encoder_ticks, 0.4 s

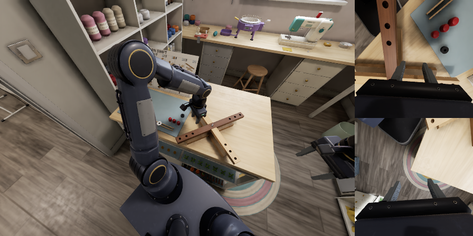R joints -17 8 -15 99 -18 74 57, 406 -259 232, 0 0 -100, 75 66 0, 70. L joints -5 21 0 110 -25 53 -10, 420 210 110, 1 0 -100, 51 86 0, 44. Torso joints 469. Base. Head 37 54. Camera 31 45 673, 47 36 -81, 61 -80 0
1851,2141,1882,3178,1838,2894,2693,70,1993,2291,2050,3296,1761,2653,1938,44,469,0,0,2048,2473,2658

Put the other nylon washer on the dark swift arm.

1851,2141,1883,3178,1837,2894,2693,70,2116,2197,2004,3385,1756,2602,1773,44,469,0,0,2048,2472,2658
